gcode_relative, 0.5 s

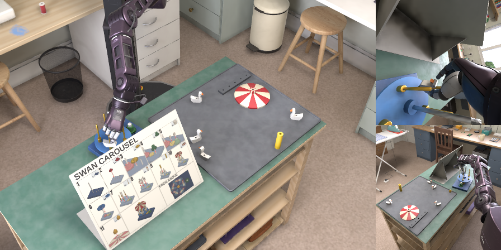R -29 -802 932, -37 0 -93, -3 -100 1, 18, tips 13 18 105, 12 61 105, 5 37 62, -8 34 55, -17 33 50. Base. Camera 262 -1897 2197, -1 68 -74, 100 2 0

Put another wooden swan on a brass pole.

G91 G1 X5.0 Y-3.3 Z66.9 A0.0 B0.0 C0.0 S17.9
